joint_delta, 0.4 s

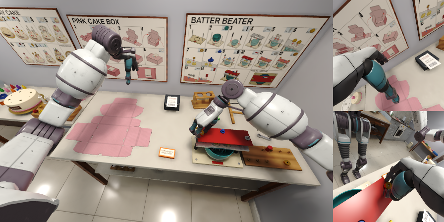R joints 53 46 -54 109 97 -85 -67, 499 -125 192, 1 0 -100, -50 87 0, 27, tips 21 34 153, 34 82 154, 9 82 154. L joints 53 39 -26 103 39 -92 28, 743 286 348, 0 0 -100, -100 0 0, 119, tips 21 13 152, 30 -130 154, 6 -130 154. Torso joints 568. Base. Camera 106 9 748, 68 8 -73, 12 -99 0

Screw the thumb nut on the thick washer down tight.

R525471480469522425407496t500500500i500499500m500495500 L500500500500501501500500 B500500500
